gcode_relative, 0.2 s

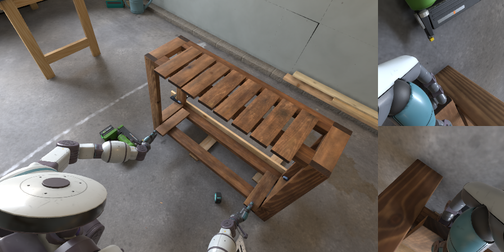R 984 -426 152, 97 0 25, 25 -4 -97, 14, tips 22 41 153, 30 75 154, 6 75 154. L 911 435 187, 98 20 7, 0 -34 94, 30, tips 21 -33 153, 29 -84 155, 6 -83 155. Base. Camera 337 -342 1585, 47 36 -80, 67 -74 6

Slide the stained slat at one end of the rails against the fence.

T1 G91 G1 X0.0 Y0.0 Z0.0 A0.0 B0.0 C0.0 S0.2
T1 M100 (middle) 0.4 -1.0 -0.2
T2 G91 G1 X0.6 Y0.7 Z-0.3 A0.0 B0.0 C0.0 S30.3
